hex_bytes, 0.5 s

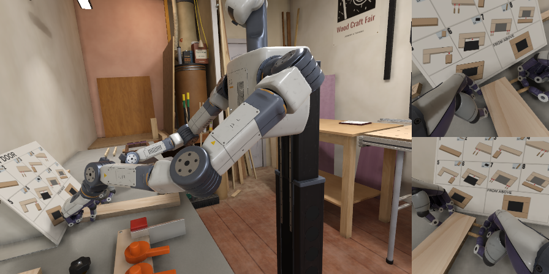R -453 383 764, 5 80 -59, -96 -12 -25, 0, tips 17 35 106, 19 54 108, 7 44 64, -10 43 57, -22 41 52. L -444 371 647, -7 94 33, 98 0 20, 18, tips 15 -23 124, 15 -70 125, 7 -43 74, -10 -40 66, -22 -39 60. Base. Camera 386, -1 18 98, 100 8 0

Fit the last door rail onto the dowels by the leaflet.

7F28027F5800800800FE57FA7B48197F18408168008008008008008008008008007D28087EC800800800CEC800800800800800800800800800800800800800800800800800800
